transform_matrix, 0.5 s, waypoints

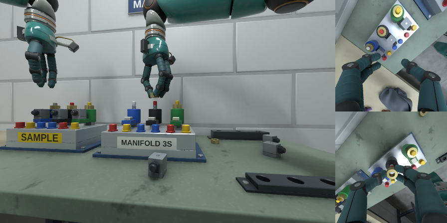R 504 80 160, 0 1 -100, -59 -81 -1, 16, tips 0 -17 145, 12 15 146, -12 17 146. L 463 397 194, 1 0 -100, -77 -63 -1, 45, tips 0 31 145, 12 -31 147, -12 -31 146. Base. Head 6 0. Camera 183 9 104, 99 10 0, 10 -99 0
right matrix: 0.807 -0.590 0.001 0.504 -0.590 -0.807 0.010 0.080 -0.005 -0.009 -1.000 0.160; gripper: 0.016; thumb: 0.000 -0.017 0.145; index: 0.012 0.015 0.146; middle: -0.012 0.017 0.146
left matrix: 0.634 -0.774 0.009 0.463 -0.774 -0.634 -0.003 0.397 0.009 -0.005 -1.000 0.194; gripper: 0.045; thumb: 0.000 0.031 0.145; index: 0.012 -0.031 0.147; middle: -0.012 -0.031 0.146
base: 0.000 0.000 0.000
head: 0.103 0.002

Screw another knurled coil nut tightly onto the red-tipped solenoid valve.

right matrix: 0.805 -0.593 -0.019 0.505 -0.593 -0.805 -0.004 0.079 -0.013 0.014 -1.000 0.150; gripper: 0.001; thumb: 0.000 -0.006 0.141; index: 0.012 0.007 0.143; middle: -0.012 0.008 0.143
left matrix: 0.634 -0.773 0.010 0.463 -0.773 -0.634 -0.004 0.397 0.009 -0.005 -1.000 0.194; thumb: 0.000 0.032 0.145; middle: -0.012 -0.030 0.146
head: 0.103 0.000
